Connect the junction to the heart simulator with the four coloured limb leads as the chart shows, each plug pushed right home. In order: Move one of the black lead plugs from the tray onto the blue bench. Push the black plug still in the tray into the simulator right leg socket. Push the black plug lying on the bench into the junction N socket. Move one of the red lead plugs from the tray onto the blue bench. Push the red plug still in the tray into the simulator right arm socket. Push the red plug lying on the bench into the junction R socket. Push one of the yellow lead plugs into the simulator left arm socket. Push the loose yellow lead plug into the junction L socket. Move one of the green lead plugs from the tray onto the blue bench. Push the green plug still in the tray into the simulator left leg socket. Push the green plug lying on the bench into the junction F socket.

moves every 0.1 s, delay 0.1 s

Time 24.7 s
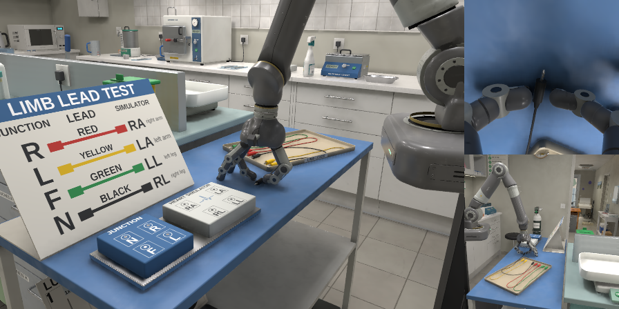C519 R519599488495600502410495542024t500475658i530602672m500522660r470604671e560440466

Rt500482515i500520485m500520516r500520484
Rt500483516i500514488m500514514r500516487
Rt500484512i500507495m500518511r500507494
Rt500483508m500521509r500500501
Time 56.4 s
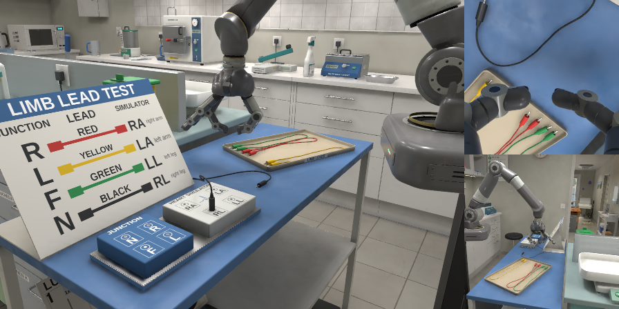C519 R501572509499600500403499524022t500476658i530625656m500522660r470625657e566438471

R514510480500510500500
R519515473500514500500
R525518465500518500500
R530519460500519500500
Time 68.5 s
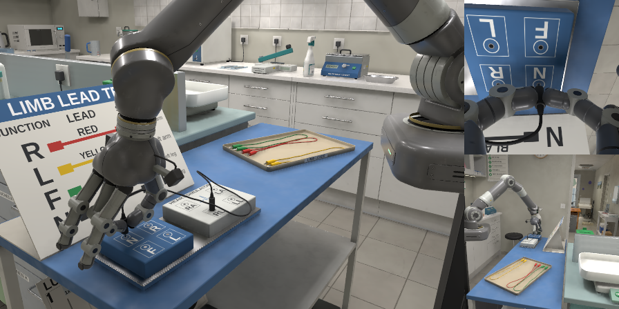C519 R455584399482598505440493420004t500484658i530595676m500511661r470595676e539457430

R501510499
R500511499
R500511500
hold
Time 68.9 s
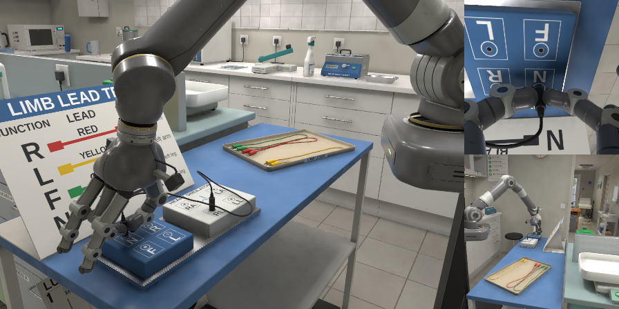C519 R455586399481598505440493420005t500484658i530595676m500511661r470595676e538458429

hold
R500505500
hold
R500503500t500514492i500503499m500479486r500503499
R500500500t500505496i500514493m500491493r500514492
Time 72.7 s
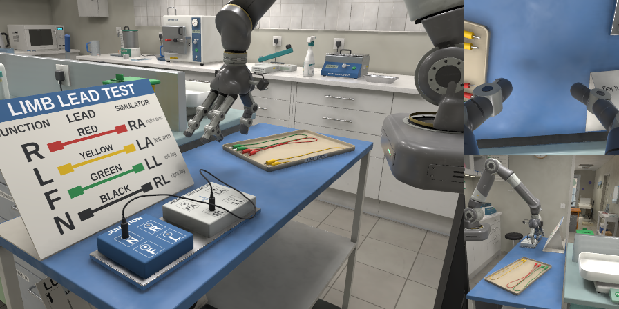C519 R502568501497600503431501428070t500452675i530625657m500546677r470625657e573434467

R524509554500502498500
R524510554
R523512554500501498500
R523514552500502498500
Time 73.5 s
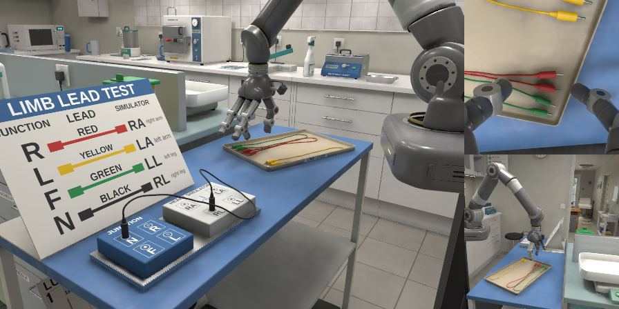C519 R521580543502600501428503430070t500452675i530625657m500546677r470625657e571444490

R502508503
R500502500501501500500
hold
hold
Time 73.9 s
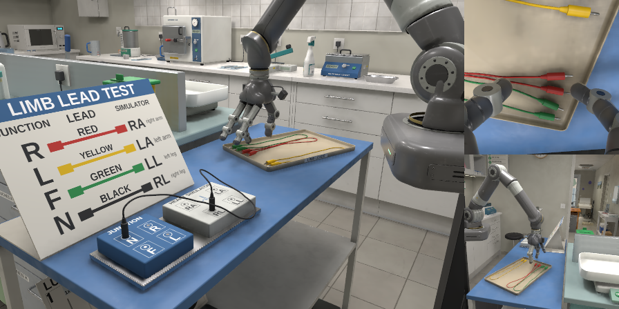C519 R521583545502600502428503431070t500452675i530625657m500546677r470625657e570446492

R500506501
R500512501500501500500
R500515501500502500500
R499514501
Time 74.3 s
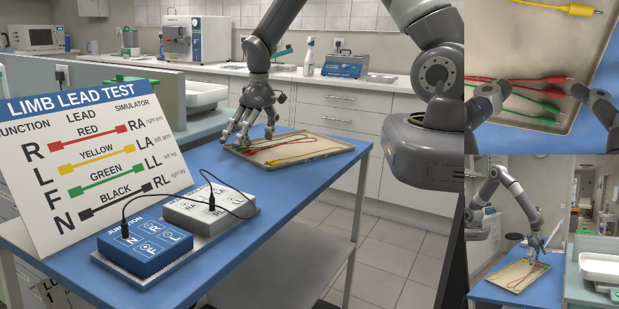C519 R521587545503600502427503432070t500452675i530625657m500546677r470625657e569447494

R500513501
R501511501
R504506504
R509501507
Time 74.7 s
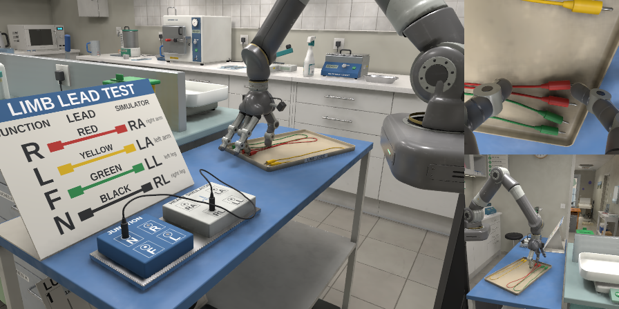C519 R522592546503600502426503432070t500452675i530625657m500546677r470625657e567450496

R512500511
R514500513
R514500513
R514501513
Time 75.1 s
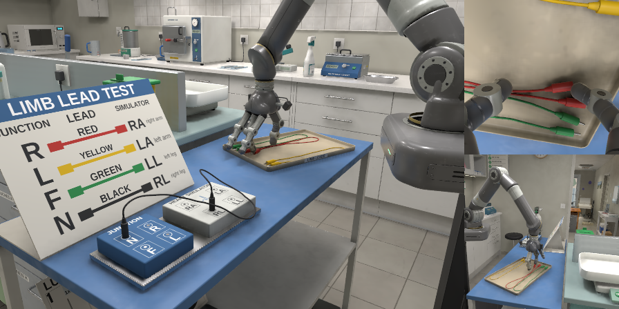C519 R527592551502600502427503432071t500452675i530625657m500546677r470625657e569450498

R513501511
R511500509
R505496505m500498500
R501492501m500498499
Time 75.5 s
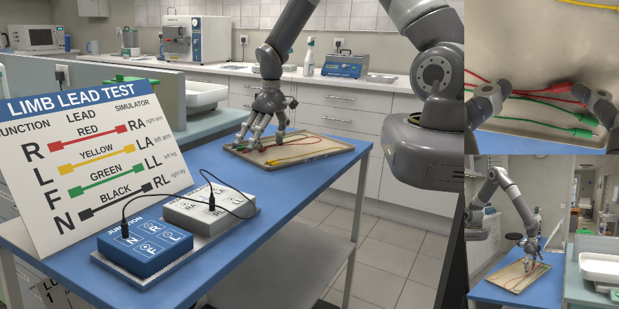C519 R532592555502600502427503432071t500452675i530625657m500547677r470625657e572451501

R498490499
R498491498
R499495499m500501501
R500498500m500501501
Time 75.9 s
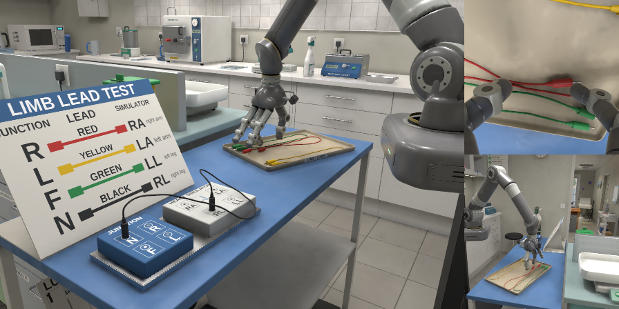C519 R531588555502600502427503432069t500452675i530625657m500545676r470625657e573449499

hold
hold
hold
hold
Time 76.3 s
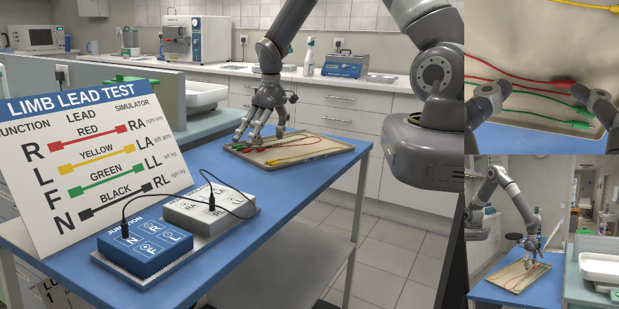C519 R531588555503600502427503432070t500452675i530625657m500546677r470625657e573449499

hold
hold
hold
hold
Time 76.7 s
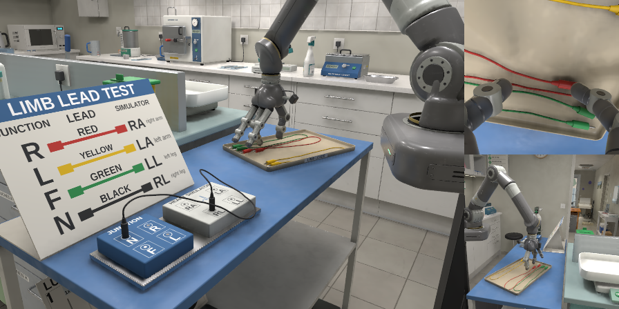C519 R531588555503600502427503432070t500452675i530625657m500546677r470625657e573449499

hold
hold
hold
hold
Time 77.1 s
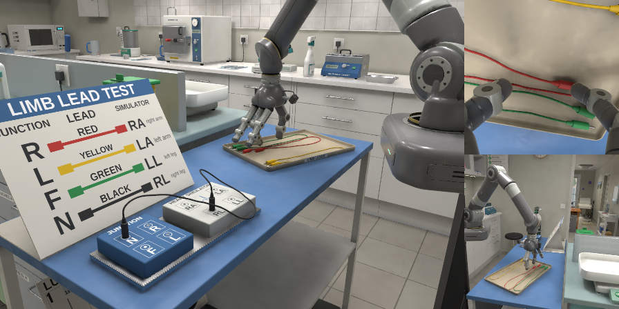C519 R531588555503600502427503432070t500452675i530625657m500546677r470625657e573449499

hold
R498501498500506500500
R495501496500511500500
R492503495500515500500
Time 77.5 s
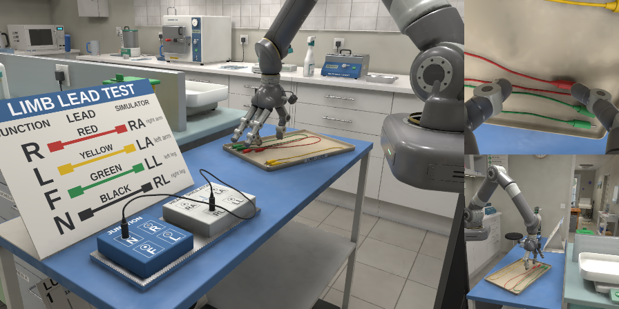C519 R531588554503600502422503437070t500452675i530625657m500546677r470625657e573449499

R491505494500518500500
R494508496500513500500
R498510498500505500500
R505508502
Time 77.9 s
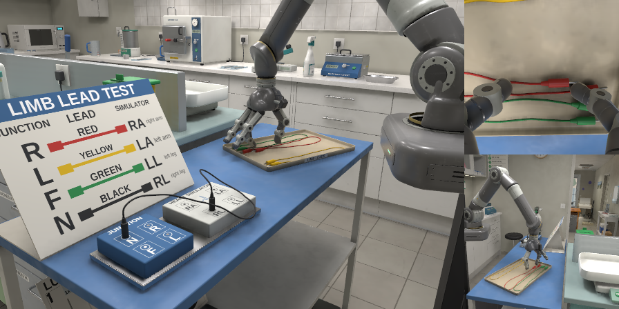C519 R528591553503600501411503454070t500452675i530625657m500546677r470625657e568450497

R510503505
R515500507
R518500508
R517500509
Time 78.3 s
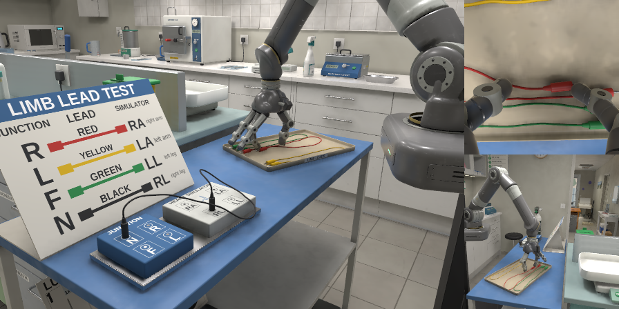C519 R533592555503600501411503454071t500452675i530625657m500546677r470625657e570451499

R516500509m500499500
R515500507
R513500506m500499499
R506496503
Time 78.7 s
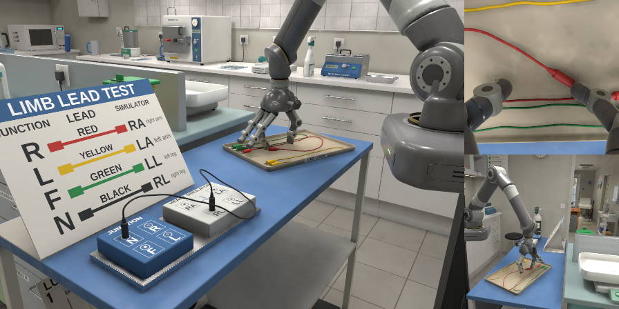C519 R540592558503600501411503454070t500452675i530625657m500546677r470625657e573450501

R501492500
R498490499
R498491499m500501501
R499495500
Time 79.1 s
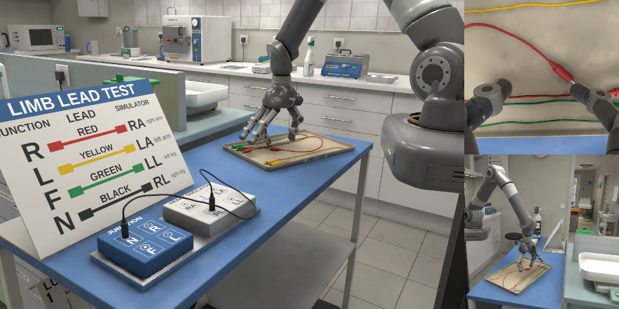C519 R540589559503600501411503454069t500452675i530625657m500545676r470625657e575449500

hold
R500500500
hold
hold
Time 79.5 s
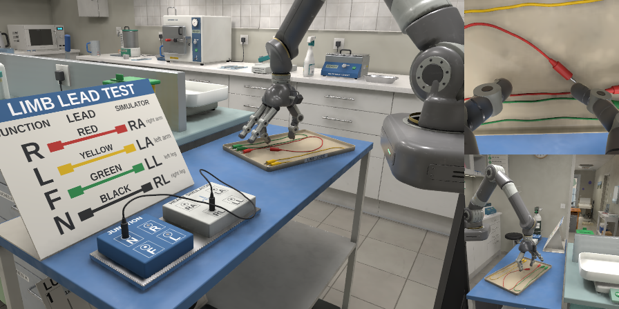C519 R540588559503600501411503454071t500452675i530625657m500546677r470625657e575448499

R500500499500505500500t500506492m500491487
R499500499500512500500t500511486m500488483
R498501498501521500500t500511485m500489486
R498502497501529500500t500509489m500490494
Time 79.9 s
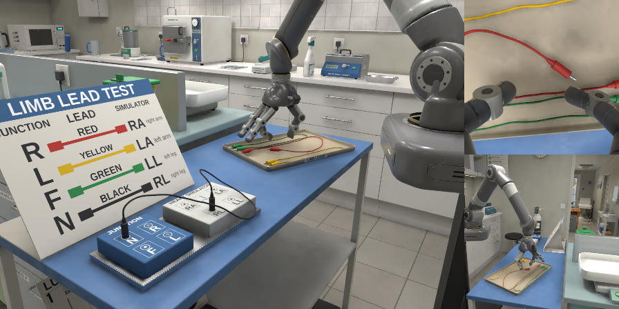C519 R540588558503600501406503466051t500460666i530625657m500535663r470625657e574448499

R498502497501536501500m500490498
R498502497501541501500t500503498m500494499
R498502496500544501500t500502501m500495500
R497502496500544501500t500505502m500496500
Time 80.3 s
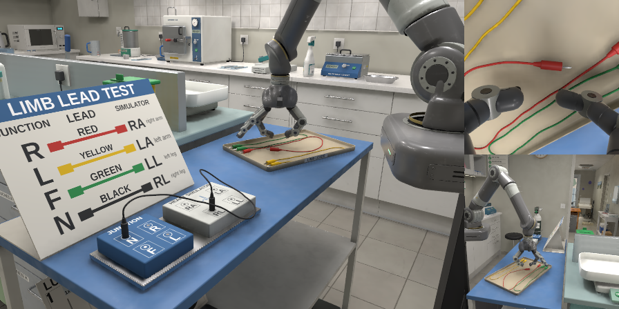C519 R539589557503600501403502524034t500468656i530625657m500526660r470625657e569449496

R497502496501544501500t500507501
R498502496501544501500
R498502496501544500500t500504500
R497502497501544500500t500499500m500498500
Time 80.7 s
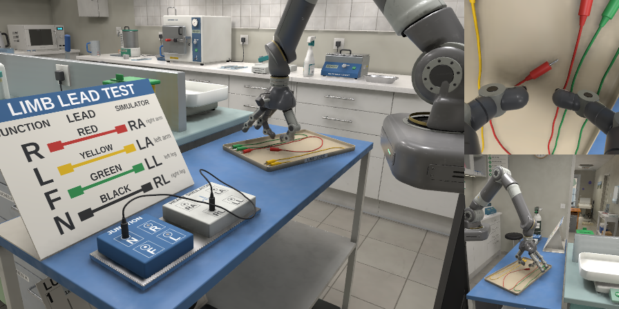C519 R538590555501600500441501580025t500474658i530625657m500522660r470625657e563450492

R497503496501544501500t500501499i500496503m500494498r500497503
R498503496501543501500i500500501m500499500r500499500
R498502497501538501500t500502500m500502500r500501499
R498501497501532501500i500502499m500503501
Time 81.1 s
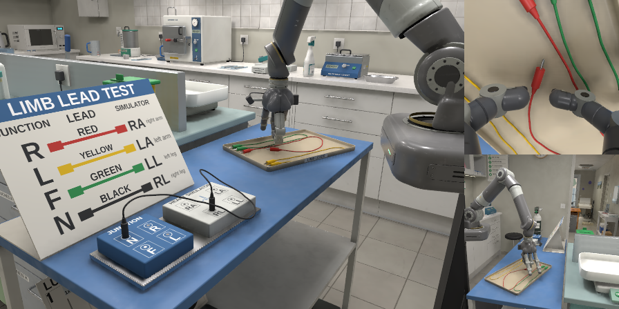C519 R537591554501600501504499600021t500475657i530624658m500519659r470622659e556451487

R499501498500523500500r500505496
R499501499500514500500
R499500500500506500500r500502498
R500500499500501500500
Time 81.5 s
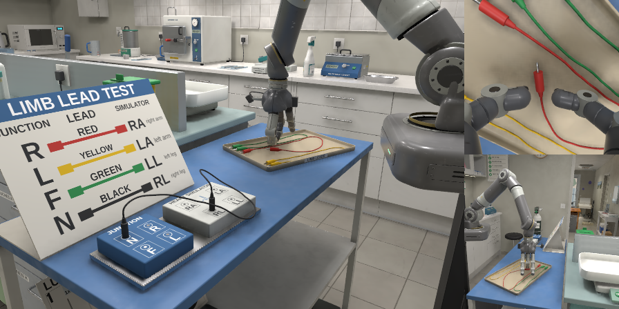C519 R536592553501600501534499594022t500476658i530625657m500521660r470625657e552453484

hold
R500500500
hold
R500505500
R500511499
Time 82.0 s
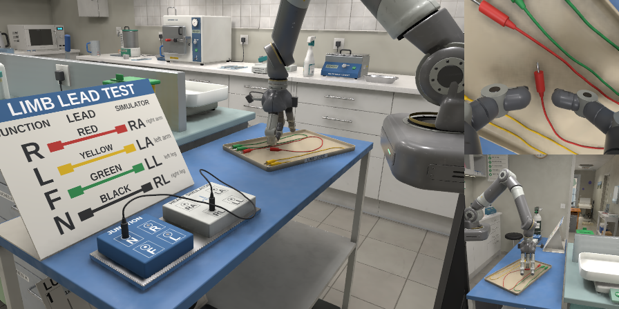C519 R536592553501600501534499594022t500476658i530625657m500521660r470625657e552453484

R500515499
R500515500
R500512500
R500508500
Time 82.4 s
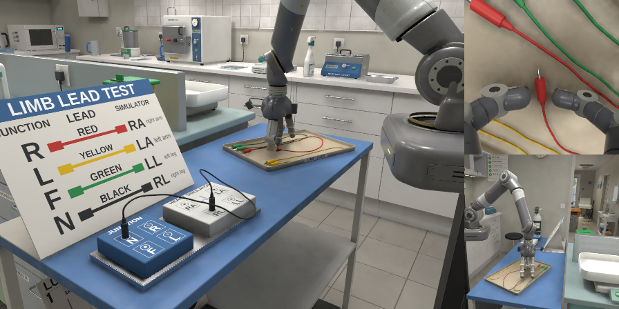C519 R536597553501600501534499594022t500476658i530625657m500521660r470625657e550456486

hold
hold
Rt500501500m500499500
Rt500504500m500495500
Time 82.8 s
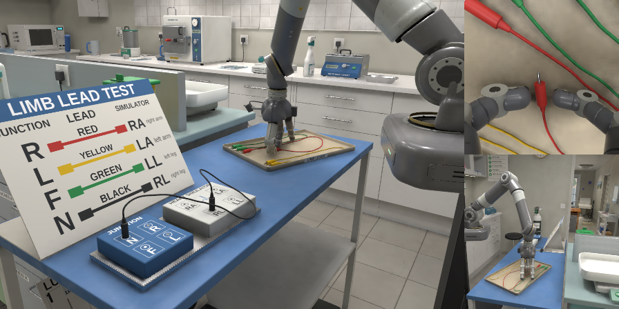C519 R536599553501600501534499594022t500476657i530625657m500521660r470625657e550457487

hold
Rt500504501
Rt500503501m500496501
Rt500503501m500496501
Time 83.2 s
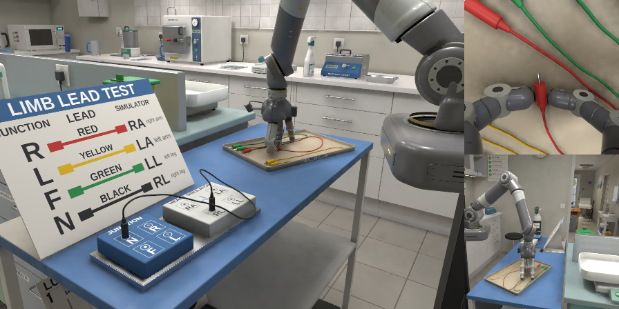C519 R536599553501600501534499594014t500480657i530625657m500517660r470625657e550457487

Rt500503500m500495500
Rt500504500m500495500
Rt500500499m500498499r500499501
Rt500501499i500497502m500496498r500495504
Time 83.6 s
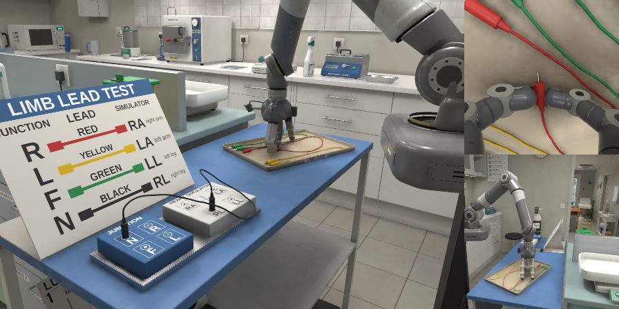C519 R536599553501600501534499594008t500482658i530625657m500513660r470625657e550457487

Rt500503498i500493506m500493496r500493506
R500502499i500493506r500493506
Rt500504498i500492506m500493496r500492506
Ri500492506r500492506
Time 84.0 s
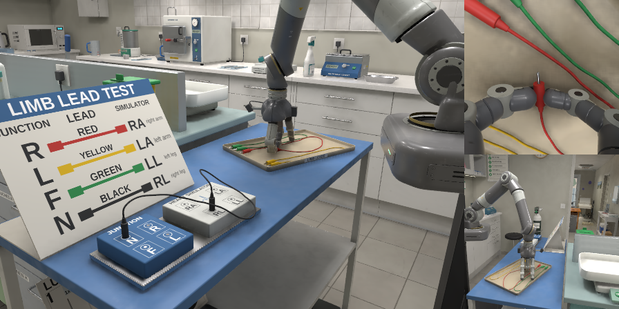C519 R536599553501600501534499594006t500482657i530621660m500512660r470621660e550457487

Ri500492506m500493497r500492506
Ri500492506r500492506
R500500498
R500493498
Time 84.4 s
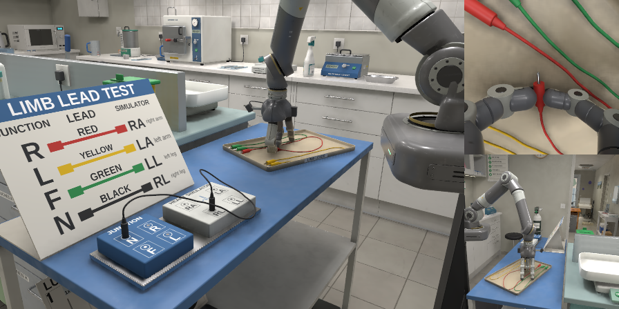C519 R536599553501600502534497594006t500482657i530618663m500512660r470618663e550457487

R500485498t500505498i500492506m500493496r500492505
R500477498i500492505r500492505
R499474495499497500500i500492505r500492505
R497480486499491500500i500494504r500492505
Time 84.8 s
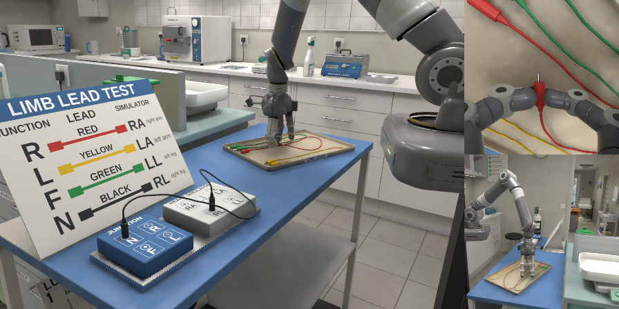C519 R536593553501600502534498594006t500483657i530609669m500512660r470608669e552453484

R496488475499484500500i500494503r500492505
R494496464500477500500
R493501456500472500500
R492503450500467499500i500497501r500499500
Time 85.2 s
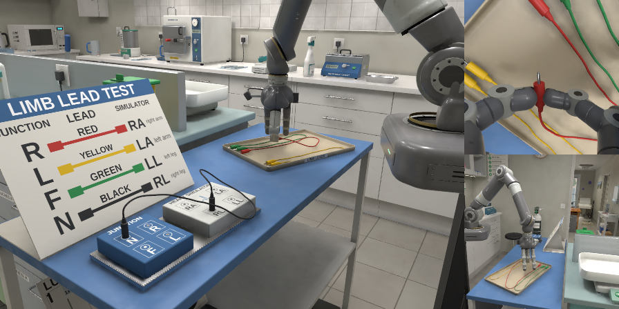C519 R534587542500600501511499599006t500483657i530601674m500512660r470599675e557446477

R492502447500464499500i500496502
R492501445499462499500
R492500446499462499500i500496501r500498501
R491500447499462500500
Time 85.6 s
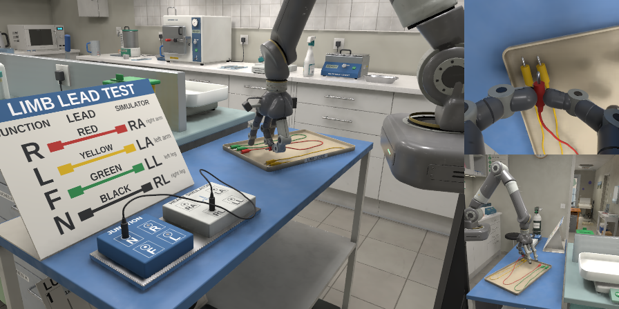C519 R531588519500600502458498591006t500483657i530597676m500512660r470598675e563439469

R490501448499463500500
R491503452500466499500
R492506458500471500500
R494511468499478500500
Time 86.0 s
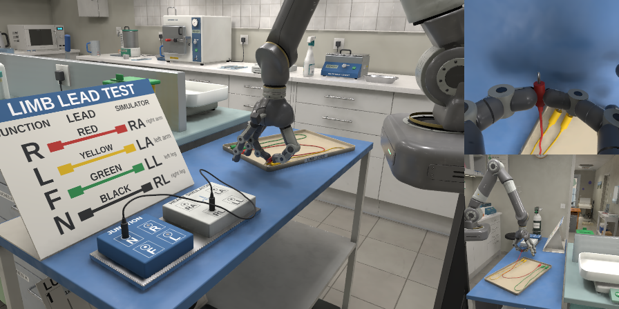C519 R527589496500600502416499554006t500483657i530594676m500512660r470596676e567436462

R497516480499486500500
R498519490499493500500
R499518496
R500515500
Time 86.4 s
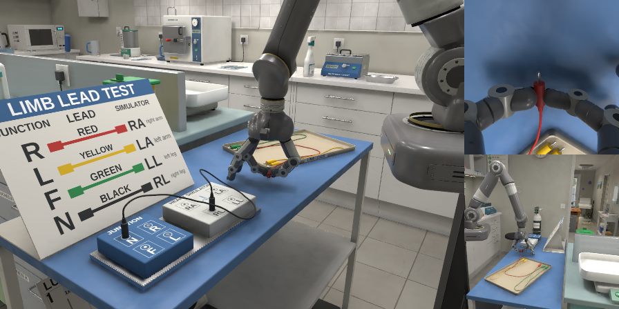C519 R525595486500600501405499531006t500483657i530594676m500512660r470596676e563438461

R501511500500500500500
R500510500
hold
hold
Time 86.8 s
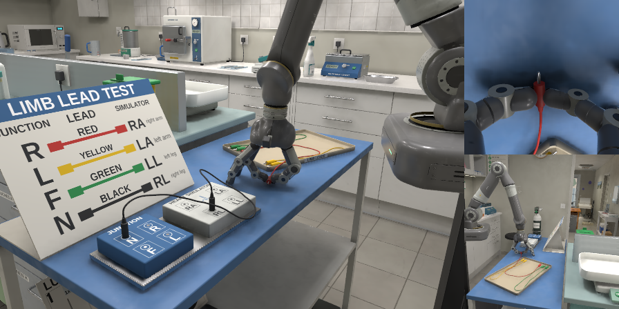C519 R525598486496600503405495531006t500483657i530596675m500512660r470598675e562439463

Rm500493497
Rt500502499i500499501m500497498r500499500
Rt500499500i500500501m500501500r500500501
Rt500498500i500499500m500502500r500500501
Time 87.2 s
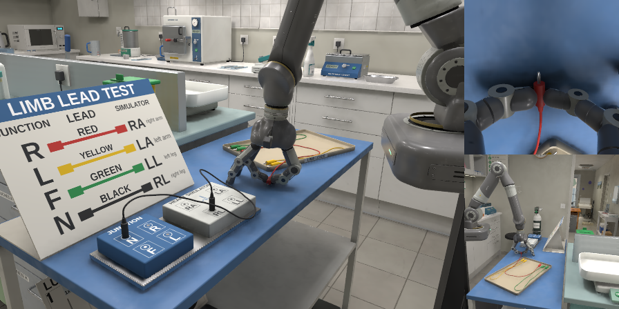C519 R525598486495600503405494531006t500483657i530596675m500512660r470598675e562439463

R499505501t500497500i500499500m500502500r500499500
Rt500496500i500499500m500503500r500501499
Rt500491501i500510495m500511500r500507495
Rt500484502i500518491m500518500r500514491
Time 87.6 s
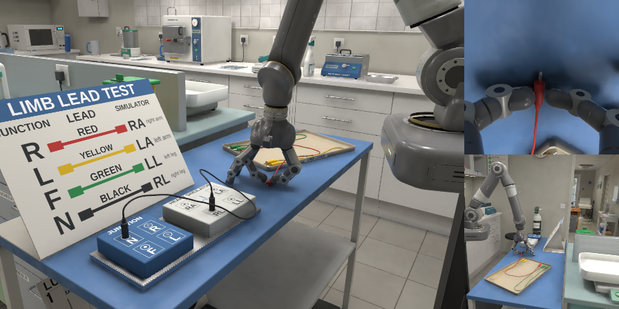C519 R525598486495600503405495531011t500480657i530597674m500515660r470600674e562439463

R499505500t500482507i500519489m500524510r500515490
Rt500479517i500519487m500519515r500521484
Ri500516487r500517486
Rt500484513i500507494m500514511r500508493
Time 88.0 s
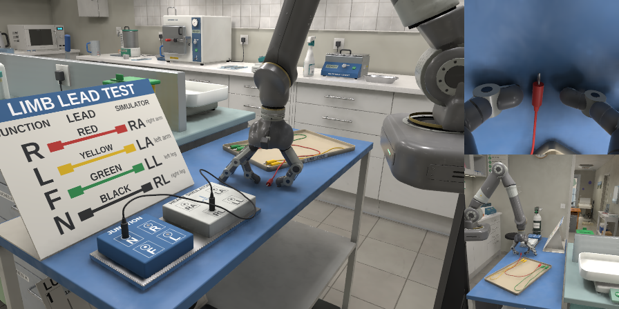C519 R525598486498600502405497531042t500466662i530618662m500531666r470618663e561439463

Rt500482508i500501499m500520509r500501500
Rt500480506i500498502m500522508r500498502
Rt500480505m500526508
Rt500481502m500528506
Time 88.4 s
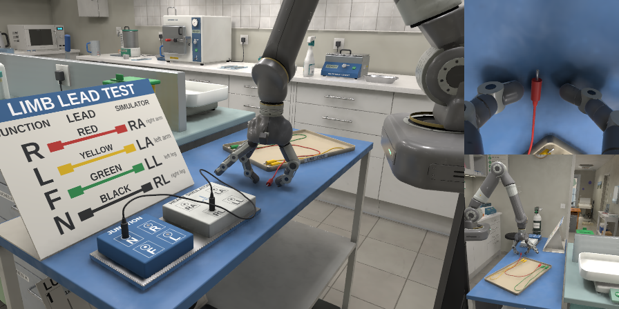C519 R524596486499600501405498531042t500467670i530625656m500533674r470625656e562438462

Rt500482501m500529505
Rt500483501m500531505
Rt500485501m500532504
Rt500487502m500534504
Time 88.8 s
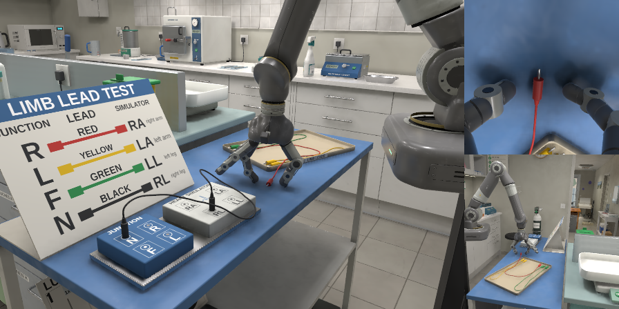C519 R525596486498600501405498531056t500456671i530625657m500536675r470625657e562438462

Rt500488503m500535503
R500514500m500536502
Rt500490503m500537502
R500509501t500491503m500533501
